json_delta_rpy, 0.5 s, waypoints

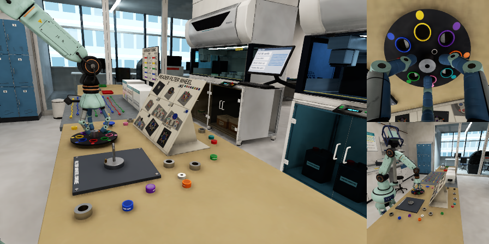R 387 241 50, 0 0 -100, 41 91 0, 46, tips 0 -31 147, 27 15 147, -27 15 147. Base. Camera 705 -611 328, 5 96 -27, 100 -4 4

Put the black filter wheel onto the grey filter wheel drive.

{"arm": {"position": {"x": 0.0, "y": 0.2, "z": -11.1}, "rotation": {"roll": 0.7, "pitch": -0.1, "yaw": 0.0}, "grip": 0.28, "thumb": {"thumb_x": 0.0, "thumb_y": 5.0, "thumb_z": 0.0}, "index": {"index_x": -4.0, "index_y": -2.0, "index_z": 0.0}, "middle": {"middle_x": 4.0, "middle_y": -2.0, "middle_z": 0.0}}}
